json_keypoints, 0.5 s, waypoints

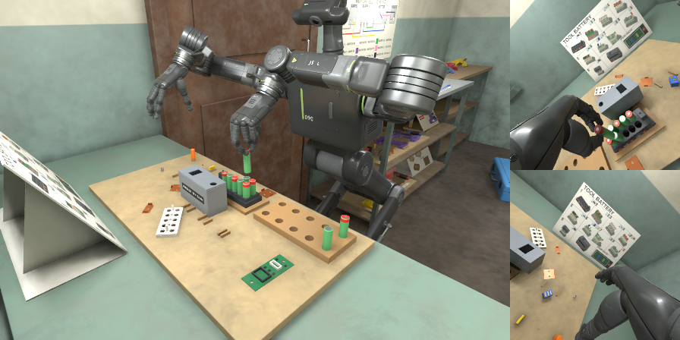R 488 -269 211, 0 0 -100, 100 0 0, 96, tips 15 -12 123, 21 106 124, 4 106 125, -13 107 122, -28 104 102. L 464 43 169, 0 1 -100, -100 7 0, 9, tips 14 -33 124, 25 -58 126, 6 -55 125, -10 -43 56, -22 -42 51. Base. Camera 952 608 468, -61 -67 -43, -74 68 -1
{"right": {"points": [488.4, -269.4, 330.6, 430.1, -269.5, 210.8, 546.1, -269.4, 210.4], "thumb": [15.0, -12.0, 123.1], "index": [21.1, 105.6, 124.2], "middle": [4.0, 106.3, 125.3], "ring": [-12.5, 106.7, 121.6], "little": [-28.1, 104.4, 102.2]}, "left": {"points": [463.7, 41.7, 289.1, 449.1, 43.9, 169.1, 478.1, 41.9, 169.1], "thumb": [14.0, -32.6, 123.8], "index": [24.7, -58.1, 125.9], "middle": [5.7, -55.2, 124.6], "ring": [-9.9, -43.2, 55.7], "little": [-22.2, -42.0, 50.7]}, "base": [0.0, 0.0, 0.000]}

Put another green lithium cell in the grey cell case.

{"right": {"points": [488.3, -269.1, 330.6, 430.0, -269.2, 210.7, 546.0, -269.2, 210.5], "thumb": [14.9, -12.0, 123.1]}, "left": {"points": [461.0, 17.7, 242.9, 451.0, 19.4, 122.9, 470.9, 16.7, 122.9], "thumb": [16.1, -43.8, 120.3], "index": [23.0, -50.1, 123.1], "middle": [5.6, -51.4, 122.9], "ring": [-9.9, -43.5, 55.6], "little": [-21.8, -42.0, 50.7]}, "base": [-0.1, 0.0, 0.000]}
